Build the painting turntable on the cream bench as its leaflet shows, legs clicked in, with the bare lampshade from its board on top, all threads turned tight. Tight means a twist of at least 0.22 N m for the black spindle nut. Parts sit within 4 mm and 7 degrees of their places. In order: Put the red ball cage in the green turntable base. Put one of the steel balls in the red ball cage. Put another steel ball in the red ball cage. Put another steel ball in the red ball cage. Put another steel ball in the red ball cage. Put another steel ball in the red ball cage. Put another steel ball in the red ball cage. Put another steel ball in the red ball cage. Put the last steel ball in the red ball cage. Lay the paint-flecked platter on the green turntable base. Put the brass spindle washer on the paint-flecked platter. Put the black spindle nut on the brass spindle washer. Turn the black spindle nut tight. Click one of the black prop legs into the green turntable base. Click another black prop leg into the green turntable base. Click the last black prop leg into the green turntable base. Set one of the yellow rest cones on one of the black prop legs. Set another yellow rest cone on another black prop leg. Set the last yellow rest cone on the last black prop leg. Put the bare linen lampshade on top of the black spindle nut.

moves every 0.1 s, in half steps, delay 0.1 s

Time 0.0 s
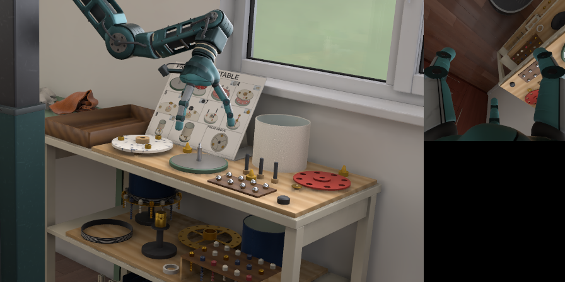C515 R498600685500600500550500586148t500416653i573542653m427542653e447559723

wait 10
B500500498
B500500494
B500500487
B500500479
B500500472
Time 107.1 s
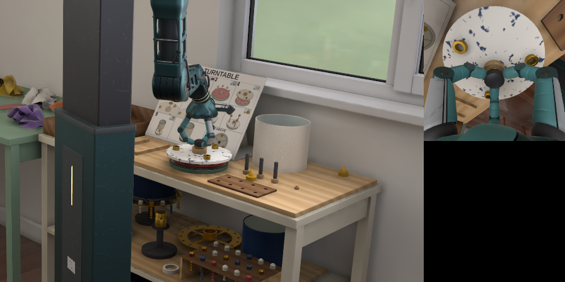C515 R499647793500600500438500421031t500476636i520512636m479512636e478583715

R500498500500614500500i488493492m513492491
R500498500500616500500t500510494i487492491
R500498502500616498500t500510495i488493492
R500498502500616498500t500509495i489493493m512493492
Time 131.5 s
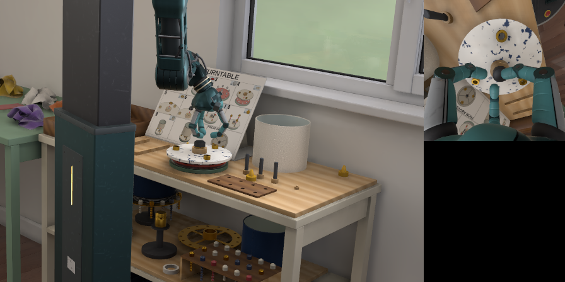C515 R508639790500600500402500518027t500478636i519511636m483510636e480580727

R607508455t500502500
R607508457500498500500t500503500
R599510460t500501499i497498498m503498498
R584514465t500505497i493496495m508495495
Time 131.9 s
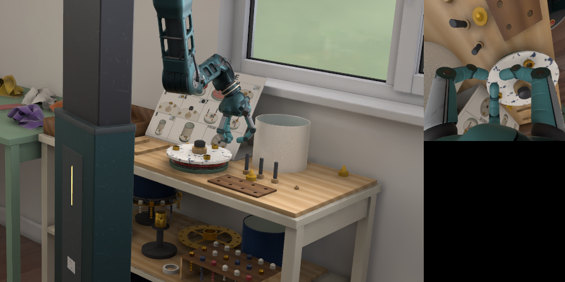C515 R527640782500600500402500517022t500480636i516509636m484509636e485581724

R556524477t500501500i498499499m502499499
R527532490t500503499i496498498m504498498
R506522498500500500500t500499502i504502503m495503503
R500508500
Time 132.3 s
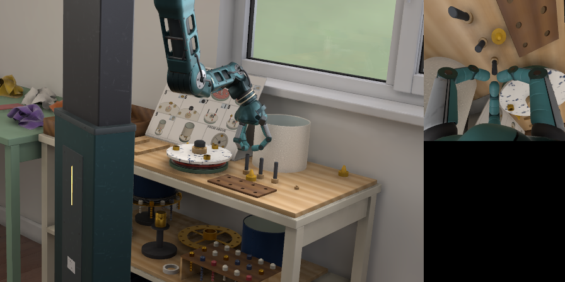C515 R537645778500600500401500517013t500483635i512507634m488507634e489580723

hold
Rm498501501
hold
hold
hold
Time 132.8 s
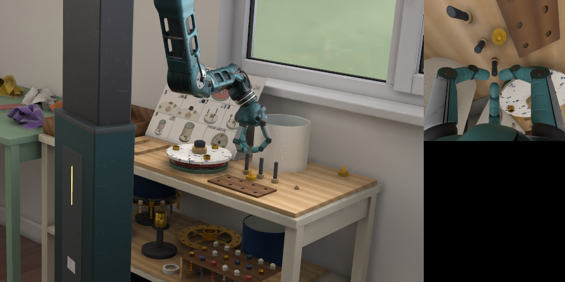C515 R537646778500600500401500517020t500482636i515509636m484509636e489580723

hold
R500516500
R500532500t500503500i498499500m502499500
R500538500t500505500i496498500m504498500
R500534500t500505500
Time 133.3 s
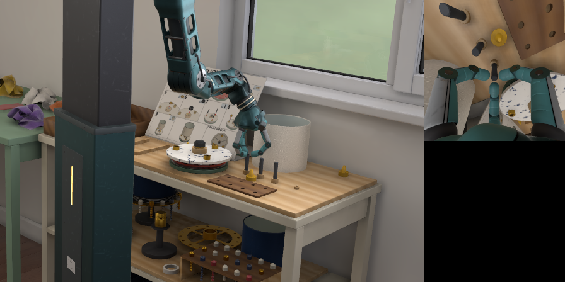C515 R537651778499600500402499517016t500484636i514508636m485508636e489580724

R500522500500498498500t500505500i496498500m504498500
Rt500504500i496498500m504498500
R500502500500500500500t500502500i496498500m504498500
Rt500504497i493496495m507496495
